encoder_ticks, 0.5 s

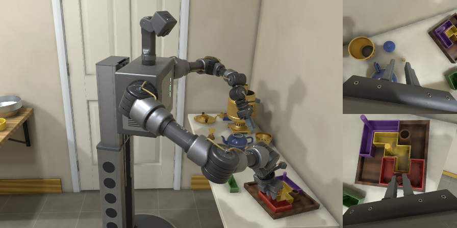R joints 69 28 -85 81 -52 -17 -95, 631 -127 65, 32 34 -88, 73 -68 0, 15. L joints 83 59 -93 113 -57 -23 -62, 560 330 171, 47 -16 -87, -33 -95 0, 28. Torso joints 715. Base. Camera 388 -1257 861, -17 91 -38, 98 19 3
2829,2361,1081,2966,1453,1850,965,15,2994,2717,989,3337,1401,1788,1346,28,715,0,0,2048

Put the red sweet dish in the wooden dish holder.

2821,2359,1078,2959,1464,1848,956,0,2993,2717,989,3337,1401,1788,1346,28,715,0,0,2048
